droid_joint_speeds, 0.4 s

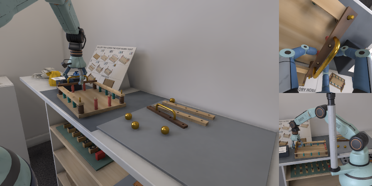R joints -47 49 69 -3 53 -35, 411 484 65, 0 8 -100, 11 99 8, 44, tips 0 -33 133, 24 16 132, -24 15 132. Torso joints 280. Base. Camera 33 -362 284, 69 66 -30, 70 -71 3

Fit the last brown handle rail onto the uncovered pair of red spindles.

[-0.01, -0.14, -0.02, 0.00, 0.16, 0.00, 0.68, 0.000, 0.003, 0.000, 0.000, 0.000, 0.000, 0.000, 0.000, 0.000, 0.000, 0.000, 0.000, 0.000]
